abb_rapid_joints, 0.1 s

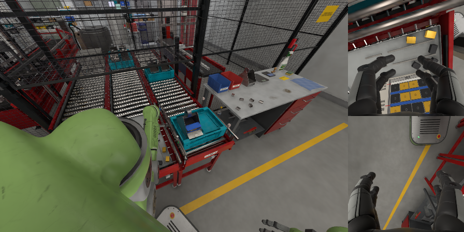R joints 19 -36 61 93 107 163 -2, 352 -297 202, 0 1 -100, 0 100 1, 126, tips 18 -74 147, 18 74 147, -18 74 147, -18 -74 147. L joints 46 -11 45 80 120 149 122, 350 468 172, 1 0 -100, -67 -74 -1, 48, tips 18 32 147, 18 -32 147, -18 -32 147, -18 32 147. Torso joints 831. Base. Head 43 46. Camera 86 47 880, 51 48 -71, 68 -73 0
T_ROB_R: MoveAbsJ [19.1,-36.3,60.7,93.4,106.8,162.9,-2.4], vmax, fine, tool0;
T_ROB_R: g_MoveTo 126.1;
T_ROB_R: Set_thumb [18.4,-73.8,146.7];
T_ROB_R: Set_index [18.4,73.7,146.7];
T_ROB_R: Set_middle [-18.4,73.7,146.7];
T_ROB_R: Set_ring [-18.4,-73.7,146.7];
T_ROB_L: MoveAbsJ [45.8,-11.0,44.5,79.7,119.7,149.0,121.5], vmax, fine, tool0;
T_ROB_L: g_MoveTo 47.9;
T_ROB_L: Set_thumb [18.3,32.1,146.5];
T_ROB_L: Set_index [18.4,-31.8,146.7];
T_ROB_L: Set_middle [-18.4,-31.7,147.1];
T_ROB_L: Set_ring [-18.4,31.6,146.8];
Set_torso [831.5];
Set_base [0.0,0.0,0.0];
Set_head [43.0,45.8];

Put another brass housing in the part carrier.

T_ROB_R: MoveAbsJ [18.3,-36.3,60.9,93.2,106.3,163.1,-1.9], vmax, fine, tool0;
T_ROB_L: MoveAbsJ [46.0,-10.1,43.9,79.2,120.1,148.5,121.7], vmax, fine, tool0;
T_ROB_L: g_MoveTo 47.6;
T_ROB_L: Set_thumb [18.3,32.0,146.9];
T_ROB_L: Set_index [18.4,-31.6,147.0];
T_ROB_L: Set_middle [-18.4,-32.0,147.1];
T_ROB_L: Set_ring [-18.4,31.9,146.9];
Set_base [-13.6,-25.2,0.0];
